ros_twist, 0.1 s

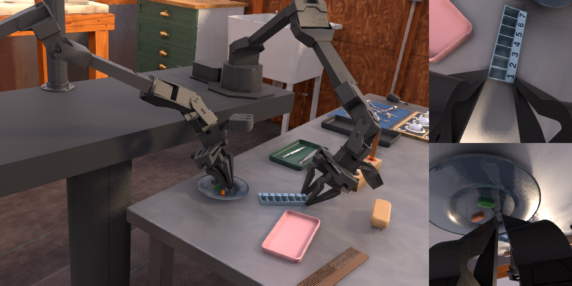R 354 116 21, 47 27 -84, -49 87 1, 7. L 497 221 12, -32 -40 -86, -78 63 0, 35. Camera 930 -584 489, -62 68 -38, 71 70 9

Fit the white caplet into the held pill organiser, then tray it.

right_twist: {linear: {x: -0.004, y: -0.016, z: 0.000}, angular: {x: -0.10, y: 0.02, z: 0.00}}
right_gripper: {position: 0.002}
left_twist: {linear: {x: -0.007, y: 0.005, z: 0.002}, angular: {x: 0.02, y: 0.05, z: -0.02}}
left_gripper: {position: 0.030}
